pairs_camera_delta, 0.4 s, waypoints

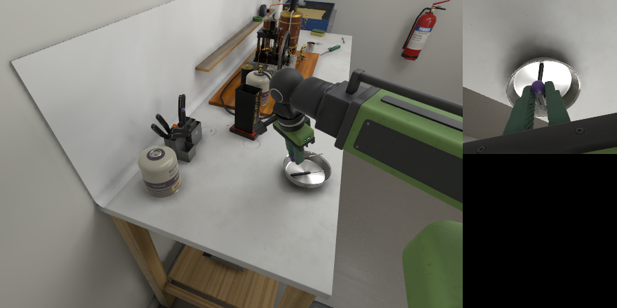R 187 8 711, 28 59 76, -48 -60 64, 17. Camera 595, 1 -74 -68

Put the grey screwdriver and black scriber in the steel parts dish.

position x=+0 y=+33 z=+30 rotation rx=+0.3 ry=+0.1 rz=-0.1 grip=-17
